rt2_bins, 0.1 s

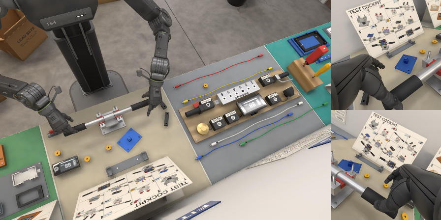R 470 -148 134, 9 32 -94, 99 6 12, 30, tips 13 9 104, 13 68 106, 5 37 63, -9 34 56, -18 33 50. L 499 175 118, -7 -40 -91, -99 15 1, 59, tips 13 10 104, 13 -87 105, 5 -37 63, -9 -34 56, -18 -33 50. Base. Camera 866 8 1015, -32 25 -92, 43 90 9

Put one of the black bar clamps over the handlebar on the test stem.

0 128 126 133 124 118 136 160 128 128 128 128 128 128 128 128 128 128 128 128 128 128 128 138 141 123 126 128 117 69 128 128 128 128 128 128 128 128 128 128 128 128 128 128 128 128 128 128
